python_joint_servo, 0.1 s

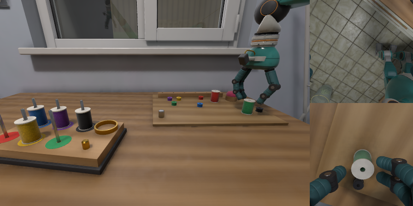R joints 90 121 -90 111 103 -63 15, 348 -536 66, -1 -1 -100, 99 -12 0, 39, tips 0 -29 146, 12 27 147, -12 27 147. L joints 29 142 20 78 -40 115 -74, 369 379 480, 0 0 -100, 0 -100 0, 126, tips 0 75 145, 12 -74 147, -12 -74 147. Torso joints 390. Base. Head -34 20. Camera 173 -52 195, 78 -53 -34, -56 -83 0
right.servo_j([1.579, 2.115, -1.572, 1.946, 1.792, -1.101, 0.269])
right.gripper.move(0.039)
right.move_thumb(0.000, -0.029, 0.146)
right.move_index(0.012, 0.027, 0.147)
right.move_middle(-0.012, 0.027, 0.147)
left.servo_j([0.502, 2.485, 0.356, 1.353, -0.694, 1.999, -1.288])
left.gripper.move(0.126)
left.move_thumb(0.000, 0.075, 0.145)
left.move_index(0.012, -0.074, 0.147)
left.move_middle(-0.012, -0.074, 0.147)
torso.move(0.390)
base.move(0.000, 0.000, 0.000)
head.move(-0.593, 0.347)

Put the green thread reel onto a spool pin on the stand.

right.servo_j([1.560, 2.097, -1.589, 1.943, 1.779, -1.062, 0.280])
right.move_index(0.012, 0.028, 0.147)
right.move_middle(-0.012, 0.028, 0.147)
left.servo_j([0.503, 2.485, 0.356, 1.353, -0.694, 1.999, -1.288])
head.move(-0.591, 0.347)
